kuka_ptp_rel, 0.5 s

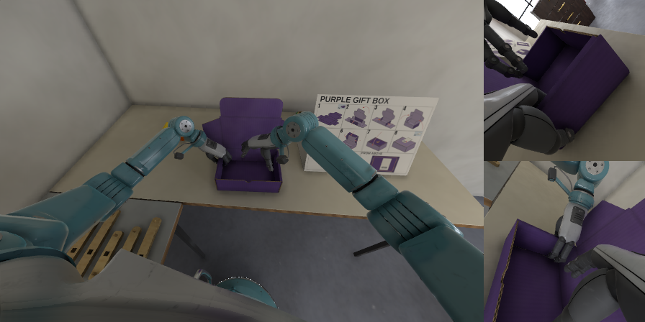R joints 67 4 -61 72 62 -66 -18, 531 83 881, 0 1 -100, 31 95 1, 96, tips 15 -12 123, 21 105 125, 4 106 125. L joints 40 34 -26 80 71 -75 -66, 538 246 801, 14 4 -99, -22 98 1, 3, tips 16 -50 121, 21 -68 124, 4 -68 123. Torso joints 284. Base. Head 17 50. Camera 151 23 1335, 61 19 -77, 30 -96 0

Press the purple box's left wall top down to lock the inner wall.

R: PTP_REL {A1 -4.50, A2 -0.85, A3 -1.10, A4 10.42, A5 -10.52, A6 1.99, A7 17.97}
R: GRIP(86.6)
R: SET_thumb({thumb_x 0.4, thumb_y 5.8, thumb_z 1.4})
R: SET_index({index_x -0.1, index_y -6.8, index_z 0.7})
R: SET_middle({middle_x 0.1, middle_y -11.0, middle_z 0.0})
L: GRIP(0.4)
L: SET_thumb({thumb_x -1.5, thumb_y 0.6, thumb_z 1.2})
